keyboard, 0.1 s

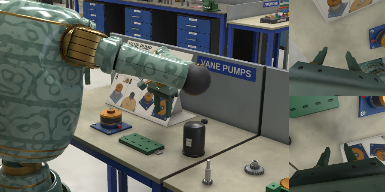R 69 581 1570, 4 98 17, -69 -10 72, 45. L -234 528 1812, 0 100 0, 16 0 -99, 60. Base. Camera 659, 0 31 95, 100 0 0

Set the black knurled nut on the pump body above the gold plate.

R> d9 f1 s1 i1 e8 j1
